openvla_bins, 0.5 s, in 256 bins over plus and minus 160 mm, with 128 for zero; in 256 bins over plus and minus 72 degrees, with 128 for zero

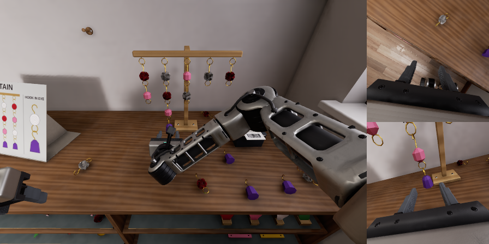R -59 50 587, -2 -39 92, 100 1 2, 56. L -338 169 303, -11 58 81, 94 -19 27, 56. Base. Head -19 35. Camera 1244, 0 -82 -58

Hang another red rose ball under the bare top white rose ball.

169 173 85 67 117 111 130 128 128 128 128 128 128 129 128 128 128 128 128
